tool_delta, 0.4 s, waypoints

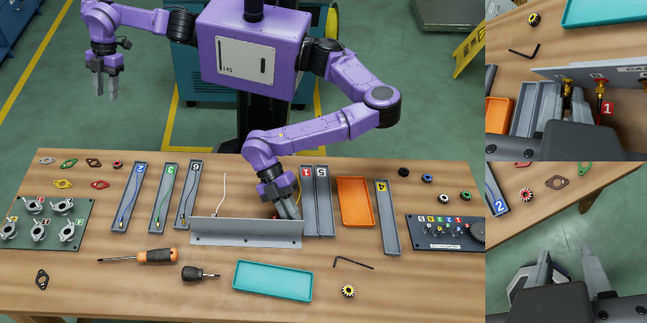R -404 797 901, -13 93 -35, -94 0 34, 38. L 129 912 539, 43 62 -65, -80 60 4, 15. Base. Camera 950, 0 78 63, 100 0 0

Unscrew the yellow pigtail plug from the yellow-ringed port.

R500500500500500500500 L502499499525501520485 B500500500
